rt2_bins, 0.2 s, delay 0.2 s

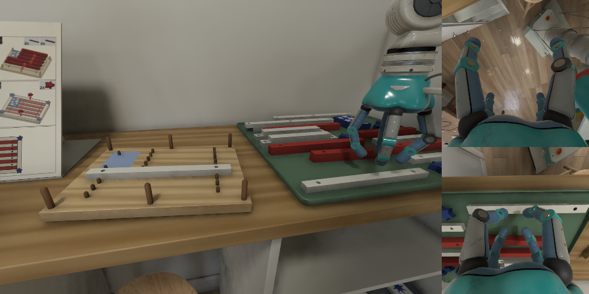R 222 -460 53, -7 3 -100, 95 29 -5, 38, tips 0 -26 123, 25 0 123, 0 25 123, -26 0 123. L 332 248 203, 0 0 -100, 0 -100 0, 126, tips 0 73 123, 73 0 123, 0 -73 123, -73 0 123. Base. Head -38 24. Camera 149 -57 202, 72 -56 -41, -62 -79 0

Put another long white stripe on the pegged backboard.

0 124 130 117 129 129 130 179 128 128 128 128 128 128 128 128 128 128 128 128 128 128 128 128 128 128 0 128 128 128 128 128 128 128 128 128 128 128 128 128 128 128 128 128
